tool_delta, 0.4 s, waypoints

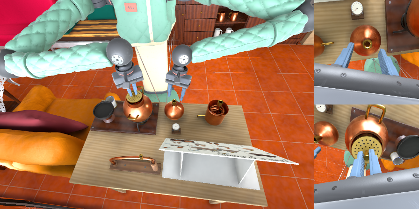R -149 501 434, 0 100 0, -93 0 -38, 13. L 46 597 478, -13 96 -26, -90 0 44, 56. Camera 762, -7 81 58, 100 8 0

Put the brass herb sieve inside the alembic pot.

R500501509500500500494 L500500499500500500500
